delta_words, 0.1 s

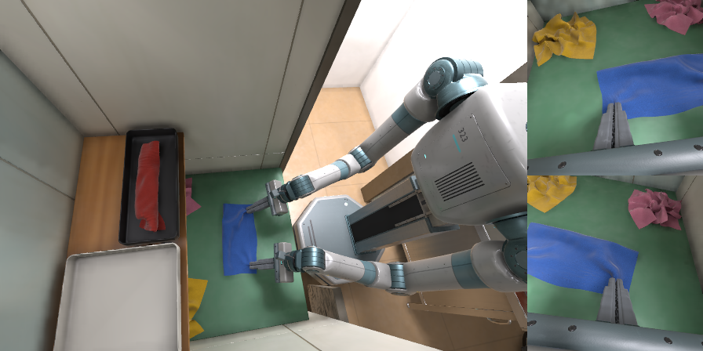R 66 1028 296, -65 75 -14, -21 0 98, 2. L 83 1029 80, -67 74 -2, -3 0 100, 2. Base. Camera 1850, 11 91 40, 99 -12 0

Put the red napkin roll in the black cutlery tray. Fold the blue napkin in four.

R right 3 down 1 away 1 tipaway 0 open 11 L right 3 tipaway 0 open 11 B500500500
